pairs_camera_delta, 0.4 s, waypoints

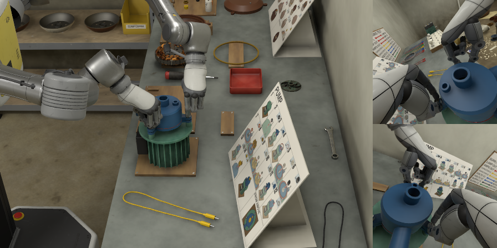R -107 0 1822, 10 73 68, 90 23 -38, 0, tips 17 39 133, 18 61 133, 7 47 75, -11 44 66. L 6 -37 1864, -7 81 59, -7 -59 80, 0, tips 17 -38 133, 18 -61 134, 7 -47 75, -11 -44 67. Base. Camera 1246, -4 -81 -59

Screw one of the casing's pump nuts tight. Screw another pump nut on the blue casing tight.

R: position x=+0 y=-1 z=+1 rotation rx=+0.4 ry=+15.5 rz=+11.6 thumb thumb_x=+2 thumb_y=+23 thumb_z=-10 index index_x=+4 index_y=-19 index_z=-9 middle middle_x=+0 middle_y=+0 middle_z=-4 ring ring_x=+0 ring_y=+1 ring_z=-4 | L: position x=+1 y=+0 z=+0 rotation rx=+0.3 ry=+15.4 rz=+11.8 thumb thumb_x=+2 thumb_y=-15 thumb_z=-5 index index_x=+1 index_y=+14 index_z=-6 middle middle_x=+0 middle_y=+0 middle_z=-4 ring ring_x=+0 ring_y=-1 ring_z=-4 | base forward=+0 left=+0 turn_left=+0.0
